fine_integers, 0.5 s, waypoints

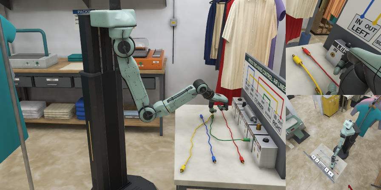R 415 481 40, -2 23 -97, 56 81 18, 13, tips 23 33 128, 23 79 131, 8 53 90, -13 48 79. Base. Camera 1097 -962 707, -64 69 -34, 74 67 -2
41477,48090,4011,-8887,-29038,-3284,1347,2269,3333,12842,2308,7919,13061,827,5261,8952,-1328,4830,7937,0,0,0

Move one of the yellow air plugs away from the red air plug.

33444,55795,2583,-12381,-24667,-2581,1388,2287,3239,12919,2332,7972,13001,826,5277,8891,-1330,4805,7955,12,-1,-2
